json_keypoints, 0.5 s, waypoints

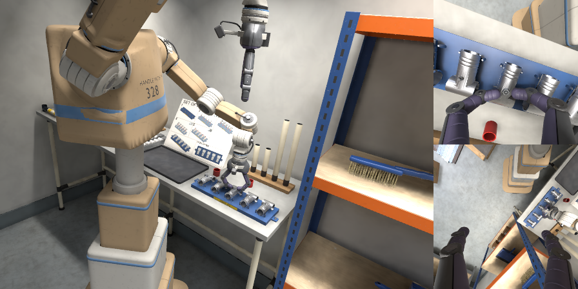R 364 -189 541, 0 0 -100, 0 100 0, 126, tips 0 -74 146, 0 74 147. L 403 139 48, -1 0 -100, -98 22 1, 17, tips 0 17 130, 0 -16 130. Base. Camera 324 -867 670, -2 92 -39, 99 6 10
{"right": {"points": [364.0, -188.9, 660.8, 363.9, -261.9, 540.8, 363.9, -115.8, 540.8], "thumb": [0.0, -74.4, 146.1], "index": [0.0, 73.7, 146.7]}, "left": {"points": [404.4, 139.2, 168.2, 385.3, 142.6, 48.4, 420.9, 134.7, 48.1], "thumb": [0.0, 17.2, 129.6], "index": [0.0, -16.0, 130.1]}, "base": [0.0, 0.0, 0.000]}

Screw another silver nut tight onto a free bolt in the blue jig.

{"right": {"points": [364.1, -188.8, 660.8, 364.0, -261.9, 540.8, 363.9, -115.8, 540.7]}, "left": {"points": [404.2, 138.9, 166.8, 385.9, 137.3, 46.9, 421.9, 139.8, 46.8], "thumb": [0.0, 17.7, 129.7], "index": [0.0, -16.1, 129.9]}, "base": [0.3, 0.0, 0.000]}
